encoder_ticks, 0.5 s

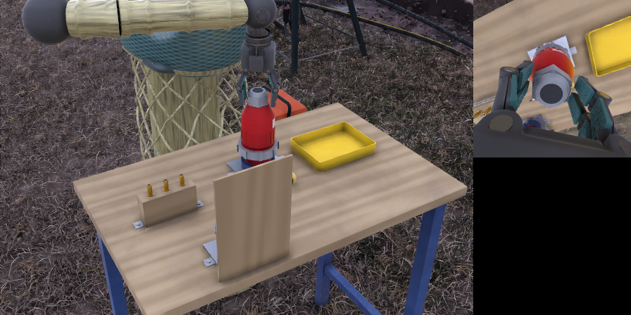R joints 103 51 82 122 -81 -87 -68, 615 -167 221, -1 1 -100, 67 74 0, 68. Torso joints 727. Base. Camera 1723 -943 913, -71 45 -54, 55 84 -2
3217,2632,2982,3431,1121,1053,1269,68,727,0,0,2048

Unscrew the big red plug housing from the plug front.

3241,2630,2953,3431,1127,1071,1923,68,727,0,0,2048
